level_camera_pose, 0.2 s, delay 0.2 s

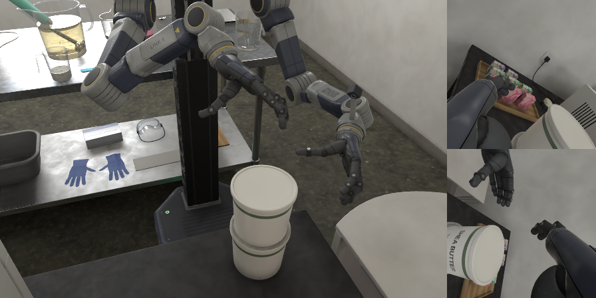R 34 412 616, -19 70 -69, 96 -3 -29, 96, tips 15 -36 106, 21 130 107, 4 131 108, -13 131 104, -30 124 84. L 202 523 600, -88 21 -43, -44 0 90, 96, tips 15 29 114, 21 -122 114, 4 -123 115, -13 -123 111, -28 -117 92. Camera 750, 0 61 79, 100 0 0
R508603404481570431596497471096t500500500i500500500m500500500r500500500l500500500 L551631400412521457456500590096t500500500i500500500m500500500r500500500l500500500

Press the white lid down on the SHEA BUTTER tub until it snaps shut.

done
